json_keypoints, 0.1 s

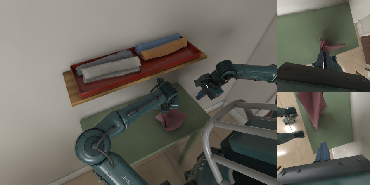R 390 -176 215, 23 12 -97, 97 0 23, 0. L 408 18 213, 26 -21 -94, -49 -87 6, 5. Base. Camera 53 316 836, 60 -29 -75, -44 -90 -1
{"right": {"points": [362.6, -190.5, 331.4, 380.0, -176.5, 213.0, 399.5, -176.4, 217.6]}, "left": {"points": [376.9, 43.5, 325.6, 402.4, 7.2, 213.4, 414.5, 28.9, 211.9]}, "base": [0.0, 0.0, 0.000]}

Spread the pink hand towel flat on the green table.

{"right": {"points": [354.8, -165.0, 351.6, 372.8, -154.1, 233.0, 392.2, -153.9, 237.7]}, "left": {"points": [366.1, 66.3, 348.4, 388.8, 30.8, 235.4, 401.7, 51.8, 234.0]}}
